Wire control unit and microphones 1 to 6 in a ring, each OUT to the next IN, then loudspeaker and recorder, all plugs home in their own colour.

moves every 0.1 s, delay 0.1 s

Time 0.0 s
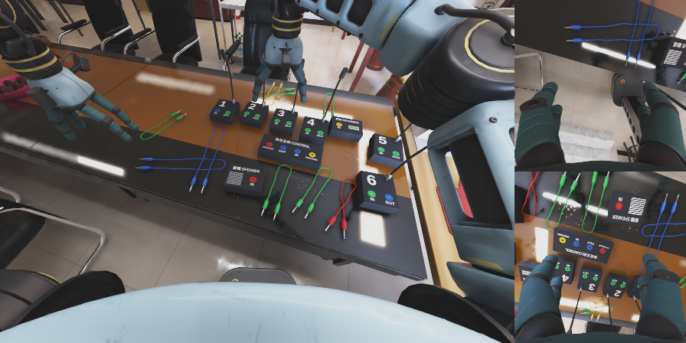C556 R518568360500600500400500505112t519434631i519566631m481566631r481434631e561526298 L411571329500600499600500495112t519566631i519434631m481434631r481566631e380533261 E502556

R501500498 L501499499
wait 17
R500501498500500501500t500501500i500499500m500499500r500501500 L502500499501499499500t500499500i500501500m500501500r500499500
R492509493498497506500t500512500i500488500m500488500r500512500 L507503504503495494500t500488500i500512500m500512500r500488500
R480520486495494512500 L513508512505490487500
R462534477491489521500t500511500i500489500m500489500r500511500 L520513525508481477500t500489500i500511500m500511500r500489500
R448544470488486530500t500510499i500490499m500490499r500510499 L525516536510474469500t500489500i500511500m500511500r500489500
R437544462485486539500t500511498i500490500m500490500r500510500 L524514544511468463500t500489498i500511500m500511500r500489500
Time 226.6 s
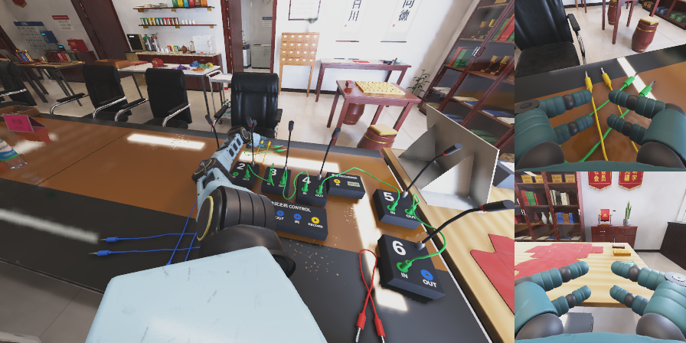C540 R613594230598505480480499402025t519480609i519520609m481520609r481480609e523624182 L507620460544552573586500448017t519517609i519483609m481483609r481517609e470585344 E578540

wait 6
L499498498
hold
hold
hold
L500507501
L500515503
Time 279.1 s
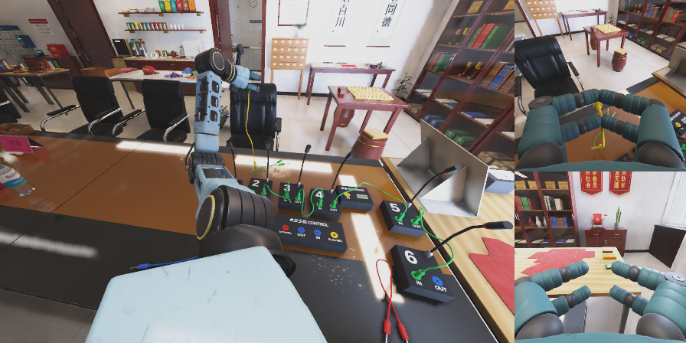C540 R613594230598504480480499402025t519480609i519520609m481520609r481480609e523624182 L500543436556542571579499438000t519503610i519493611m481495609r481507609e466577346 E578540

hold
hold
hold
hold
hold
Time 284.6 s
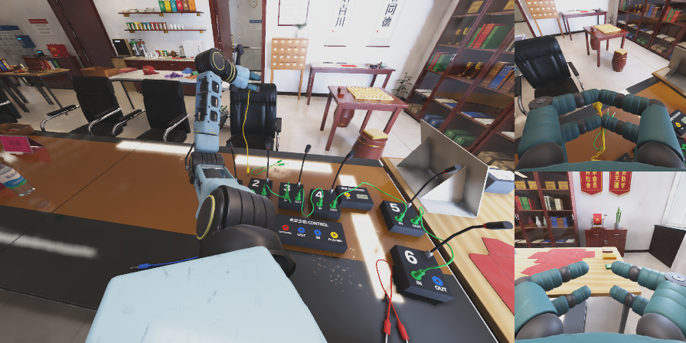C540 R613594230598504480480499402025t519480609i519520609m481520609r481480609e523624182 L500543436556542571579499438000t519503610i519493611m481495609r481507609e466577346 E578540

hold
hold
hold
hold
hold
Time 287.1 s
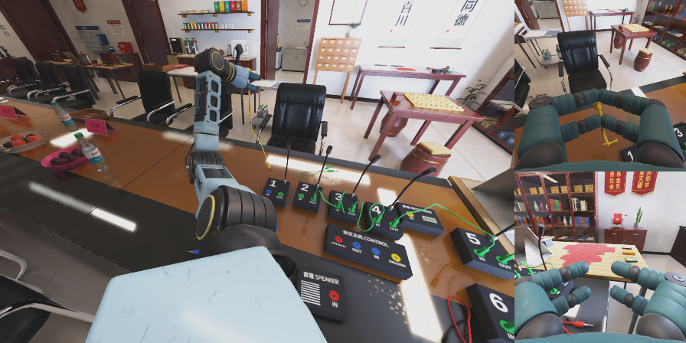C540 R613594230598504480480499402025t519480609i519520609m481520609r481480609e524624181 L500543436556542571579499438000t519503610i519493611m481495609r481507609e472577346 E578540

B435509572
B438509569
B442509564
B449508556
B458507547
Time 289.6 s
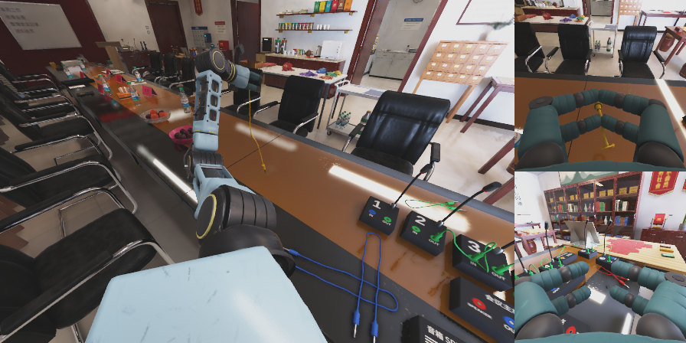C540 R613594230598504480480499402025t519480609i519520609m481520609r481480609e523624182 L500543436556542571579500438000t519503610i519493611m481495609r481507609e465576346 E578540

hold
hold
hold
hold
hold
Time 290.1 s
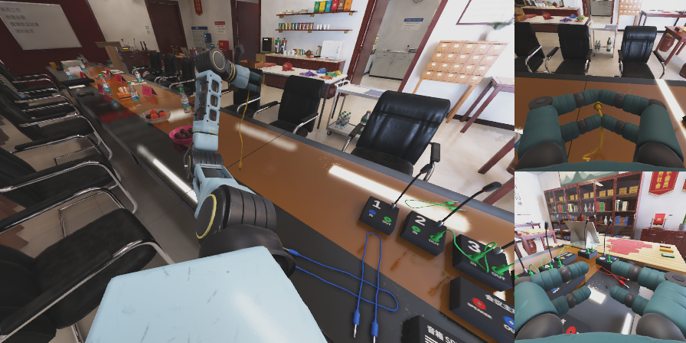C540 R613594230598504480480499402025t519480609i519520609m481520609r481480609e523624182 L500543436556542571579500438000t519503610i519493611m481495609r481507609e465576346 E578540

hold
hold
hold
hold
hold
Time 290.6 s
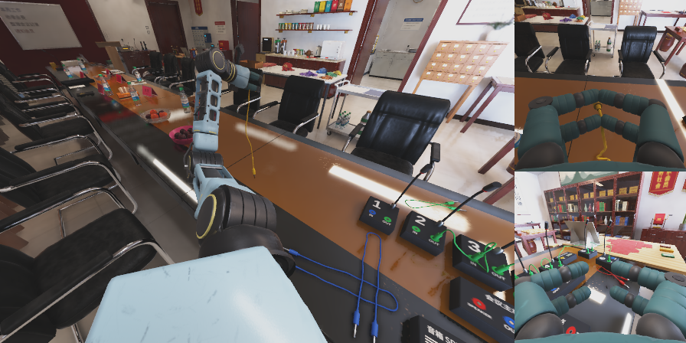C540 R613594230598504480480499402025t519480609i519520609m481520609r481480609e523624182 L500543436556542571579500438000t519503610i519493611m481495609r481507609e465576346 E578540

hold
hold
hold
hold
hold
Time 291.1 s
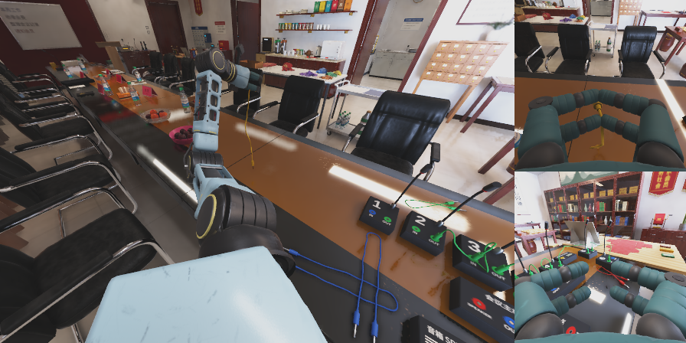C540 R613594230598504480480499402025t519480609i519520609m481520609r481480609e523624182 L500543436556542571579500438000t519503610i519493611m481495609r481507609e465576346 E578540

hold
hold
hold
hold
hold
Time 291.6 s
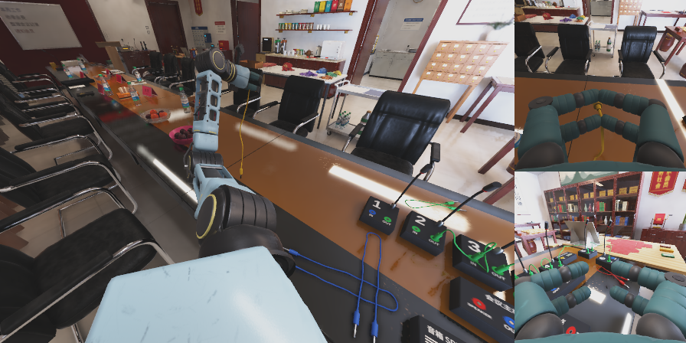C540 R613594230598504480480499402025t519480609i519520609m481520609r481480609e523624182 L500543436556542571579500438000t519503610i519493611m481495609r481507609e465576346 E578540

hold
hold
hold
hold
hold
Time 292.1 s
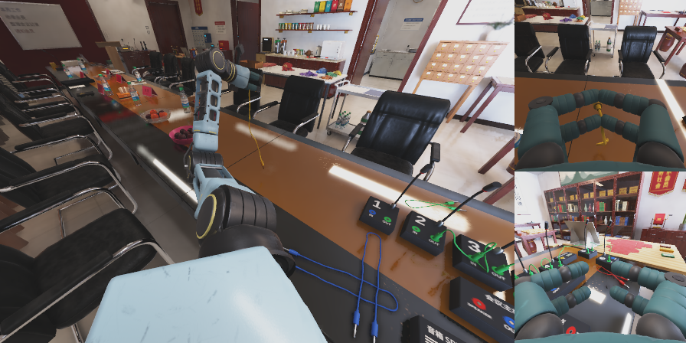C540 R613594230598504480480499402025t519480609i519520609m481520609r481480609e523624182 L500543436556542571579500438000t519503610i519493611m481495609r481507609e465576346 E578540

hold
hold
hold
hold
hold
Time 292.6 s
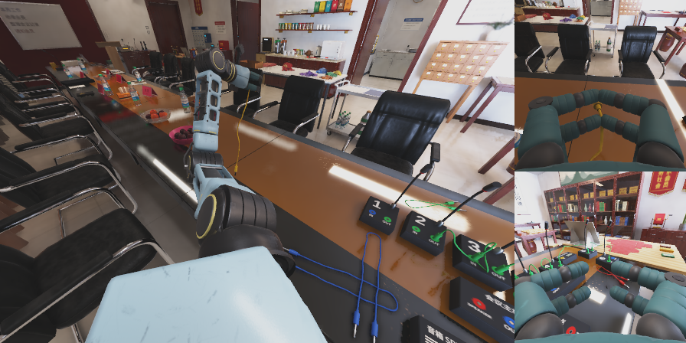C540 R613594230598504480480499402025t519480609i519520609m481520609r481480609e523624182 L500543436556542571579500438000t519503610i519493611m481495609r481507609e465576346 E578540

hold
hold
L490503491500501500500
L479508482500502500500
L465515471500505500500
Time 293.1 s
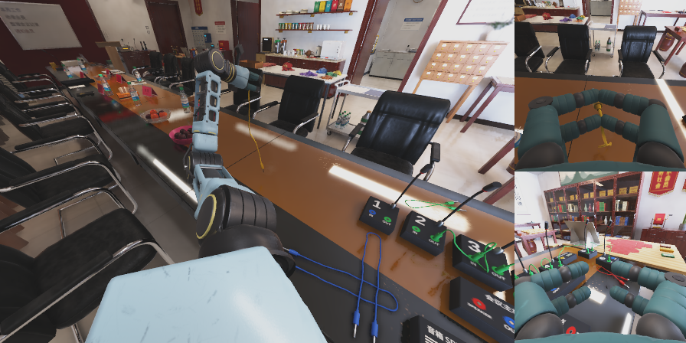C540 R613594230598505480480499402025t519480609i519520609m481520609r481480609e522624182 L499544435557542571578500438000t519503610i519493611m481495609r481507609e465577345 E578540

L458522464499507501500
L463536463496512504500
L476550466493517507500e487520481
L498561474491522510500
L517565482490525512500
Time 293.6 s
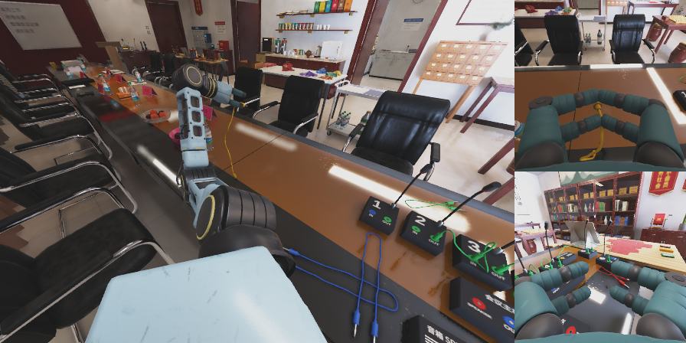C540 R613594230598504480480499402025t519480609i519520609m481520609r481480609e523624183 L487557423564547561569500428000t519503610i519493611m481495609r481507609e461586339 E578540

L533564485492528511500
L542560484494529509500
L549555482497530506500
L552551480498531503500
L553549477499531501500
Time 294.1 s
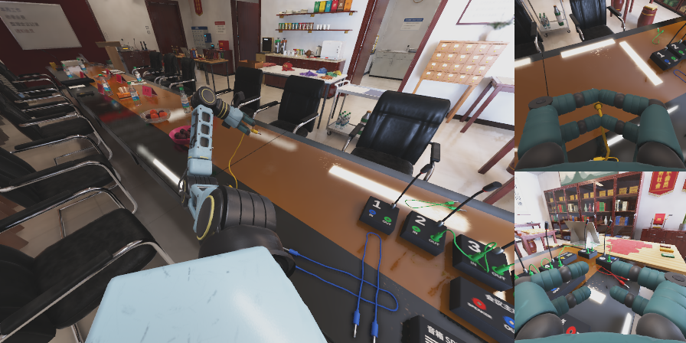C540 R613594230598505480480499402025t519480609i519520609m481520609r481480609e523624183 L501581415574560530537501407000t519503610i519493611m481495609r481507609e461591336 E578540

L553548475500532500500
L551548472500532500500
L548549469500532500500
L545549465500532499500
L543549462500532499500
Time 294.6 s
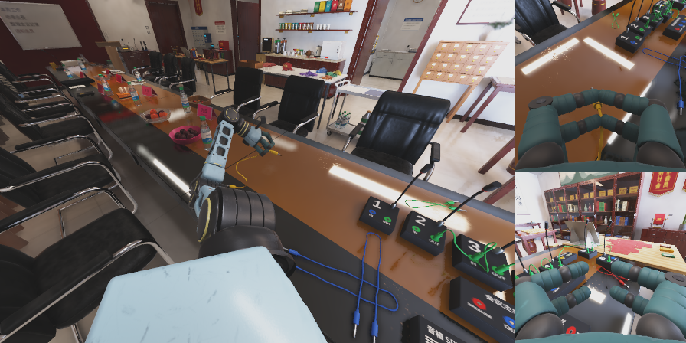C540 R613594230598505480480499402025t519480609i519520609m481520609r481480609e523624183 L521601404579561496495500400000t519503610i519493611m481495609r481507609e466595336 E578540

L539547459499532497500
L536545457498532495500
L532542455497532493500e513501505
L529539455496533492500e512496508
L525538453495533492500e511492511
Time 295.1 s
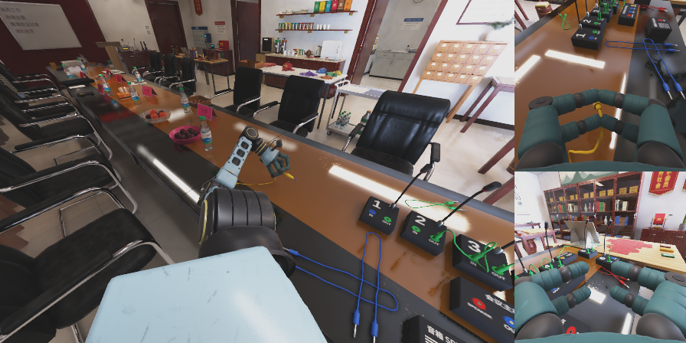C540 R613594230598505480480499402025t519480609i519520609m481520609r481480609e522624183 L536620387573556461453500412000t519503610i519493611m481495609r481507609e472598336 E578540

L522538452495532493500e517495512
L519537453495530495500e518494511
L515536456497528497500e520496509
L511535460498525498500e520500506
L508534465499521499500e519501505
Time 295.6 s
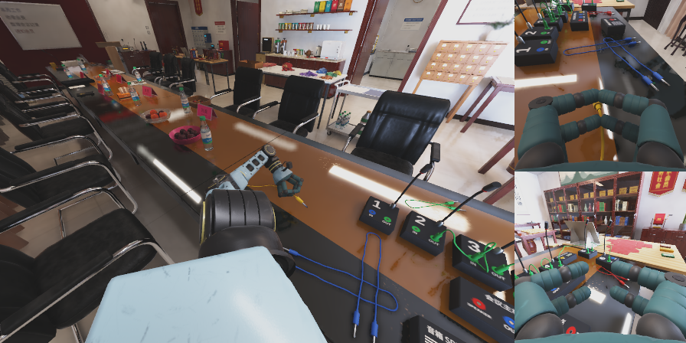C540 R613594230598505480480499402025t519480609i519520609m481520609r481480609e522624182 L544635368554547430421500439000t519503610i519493611m481495609r481507609e478597340 E578540

L506532472500516500500e517500504
L504530479501512500500e516501503
L502528486501508500500
L500526491
L500522495
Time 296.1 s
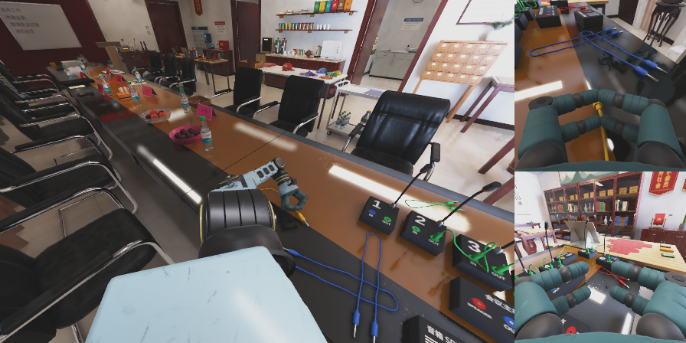C540 R613594230598505480480499402025t519480609i519520609m481520609r481480609e522624183 L546647359540547421410501455000t519503610i519493611m481495609r481507609e485597341 E578540

L499517498
hold
L499505499
hold
hold
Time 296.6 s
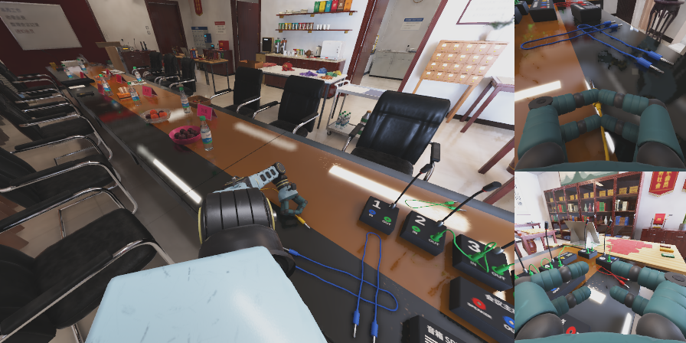C540 R613594230598505480480499402025t519480609i519520609m481520609r481480609e522624183 L546653358539547421410501456000t519503610i519493611m481495609r481507609e489598341 E578540

hold
hold
hold
hold
hold
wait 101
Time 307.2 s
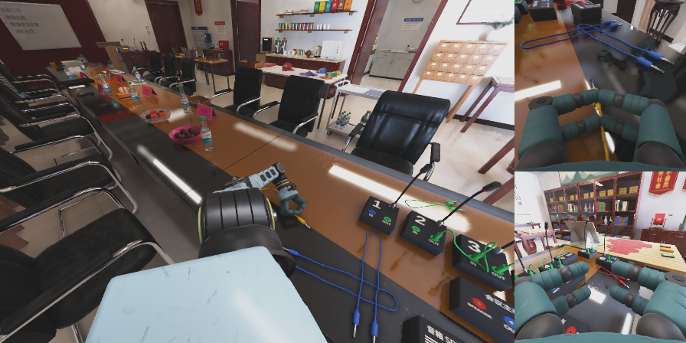C540 R613594230598505480480499402025t519480609i519520609m481520609r481480609e522624183 L546653358539547421410501456000t519503610i519493611m481495609r481507609e489598341 E578540

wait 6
Lt500492493i500513488m500510491r500489491
Lt500500498i500505494m500502497r500497497
Lt500516503i500488501m500486503r500512503
Lt500522504i500477503m500476505r500522505
Lt500523504i500477504m500475505r500524505
Lt500515502i500484503m500483503r500516503
Lm500493501
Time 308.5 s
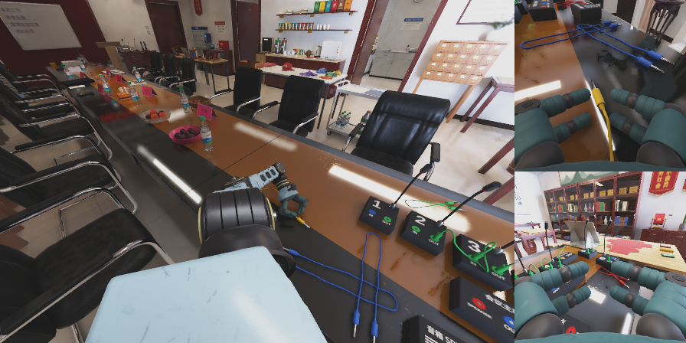C540 R613594230598505480480499402025t519480609i519520609m481520609r481480609e522624183 L546653358539547421410501456029t519523613i519477613m481477613r481523613e489598341 E578540

Lr500502500
L499496499
L499484499
L499470500500499500500
L498452503499496500500
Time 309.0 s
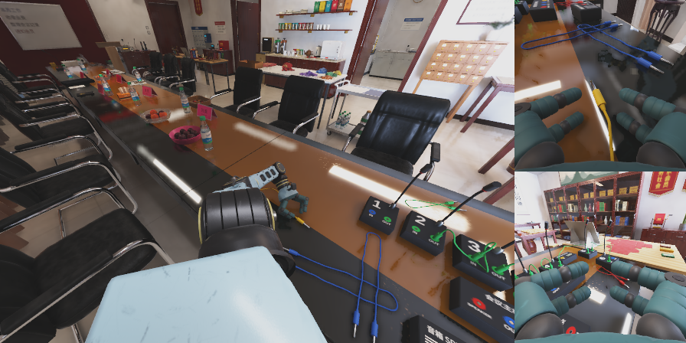C540 R613594230598505480480499402025t519480609i519520609m481520609r481480609e522624183 L546652358539547421410501456043t519530614i519470614m481470614r481530614e488598341 E578540

L497439506499492499500
L495428511498488499500
L493422515498485499500
L492419518497482498500e470487497
L491418519497480498500t500495496i500505496m500505496r500495496e474489497
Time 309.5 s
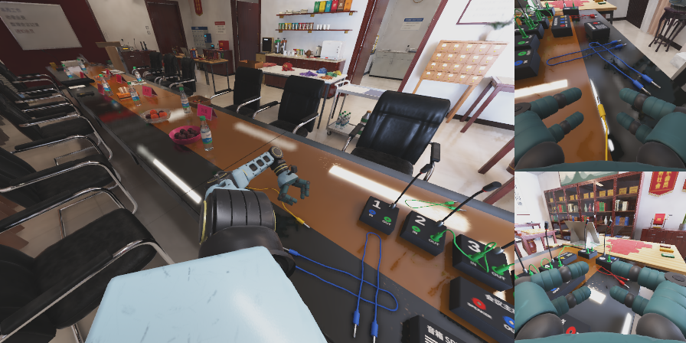C540 R613594230598504480480499402025t519480609i519520609m481520609r481480609e522624183 L546629362548546425416500446044t519530614i519470614m481470614r481530614e476594341 E578540

L491418520496479497500t500491495i500509495m500509495r500491495e478490497
L490418520497479497500t500491496r500491496
L491418521497479497500t500492498i500508498m500508498r500492498
L490418521497479497500t500497499i500503498m500504498r500496498
L490418521497479496500t500495497i500507496m500508496r500492496
